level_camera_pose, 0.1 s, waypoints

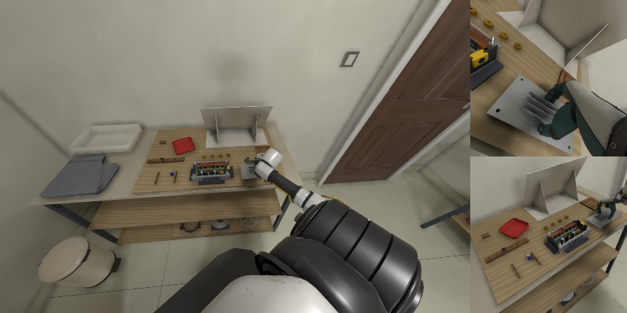R 134 679 564, 0 100 0, -8 0 100, 54, tips 14 13 125, 24 82 126, 6 82 125, -10 42 57, -22 41 52. Base. Head -39 45. Camera 719, 0 72 70, 100 0 0
R534670391500600500492500600054t500500500i500500500m500500500r500500500l500500500 B500500500 E500500

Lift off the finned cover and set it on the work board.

R533670391500600500492500600063t501495500i500501500m500506500r500498503l500500503 E502500
